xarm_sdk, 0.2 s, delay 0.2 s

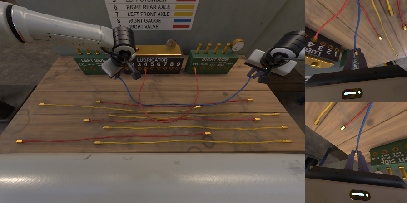R 546 -499 135, 41 -42 -81, 67 74 -4, 14. L 540 182 137, 38 39 -84, -79 61 -7, 14. Base. Head 0 57. Camera 140 0 519, 54 0 -84, 0 -100 0
right.set_servo_cartesian([546.0, -499.5, 134.7, -177.1, 36.0, 139.3])
right.set_gripper_position(95)
left.set_servo_cartesian([540.5, 181.5, 136.7, -175.0, 32.8, -125.1])
left.set_gripper_position(95)
base.move(0.0, 0.0, 0.0)
head.move(0.1, 57.3)

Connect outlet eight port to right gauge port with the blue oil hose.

right.set_servo_cartesian([562.5, -495.0, 128.4, -174.4, 36.1, 153.1])
right.set_gripper_position(0)
left.set_servo_cartesian([560.7, 89.7, 126.5, -167.7, 31.1, -137.2])
left.set_gripper_position(2)
head.move(0.1, 57.2)
